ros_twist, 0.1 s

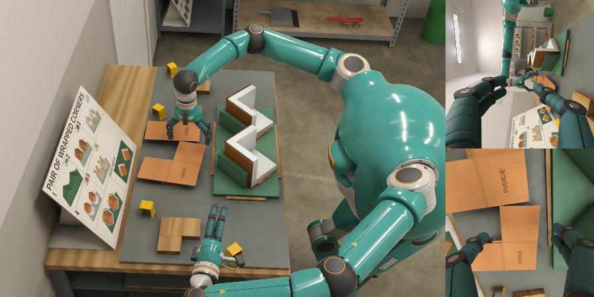R 585 -222 102, -4 -3 -100, -97 26 3, 105, tips 0 -61 146, 12 60 147, -12 61 147. L 550 204 231, -33 -94 -1, 1 0 -100, 44, tips 0 31 145, 12 -30 146, -12 -30 147. Base. Camera 687 930 1228, -13 -69 -71, -99 15 4

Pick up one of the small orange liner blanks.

right_twist: {linear: {x: -0.006, y: 0.001, z: -0.004}, angular: {x: 0.00, y: 0.00, z: -0.04}}
right_gripper: {position: 0.105}
right_thumb: {thumb_x: 0.000, thumb_y: 0.000, thumb_z: 0.000}
right_index: {index_x: 0.000, index_y: 0.000, index_z: 0.000}
right_middle: {middle_x: 0.000, middle_y: 0.000, middle_z: 0.000}
left_twist: {linear: {x: 0.000, y: 0.000, z: 0.000}, angular: {x: 0.00, y: 0.00, z: 0.00}}
left_gripper: {position: 0.043}
left_thumb: {thumb_x: 0.000, thumb_y: 0.000, thumb_z: 0.000}
left_index: {index_x: 0.000, index_y: 0.000, index_z: 0.000}
left_middle: {middle_x: 0.000, middle_y: 0.000, middle_z: 0.000}
cmd_vel: {linear: {x: 0.000, y: 0.000}, angular: {z: 0.00}}
